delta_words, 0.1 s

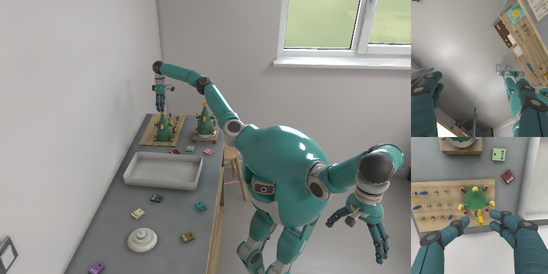R -275 973 1808, -2 99 -11, -12 -11 -99, 35, tips 0 -26 146, 12 25 146, -12 25 147. L 372 746 640, 0 100 0, -65 0 76, 126, tips 0 75 145, 12 -74 147, -12 -74 147. Base. Camera 1180, -1 55 84, 100 3 0

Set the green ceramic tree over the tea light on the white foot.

R down 20 away 1 tipaway 1 close 1t500501499i500499500m500500500 L right 0 B500500500
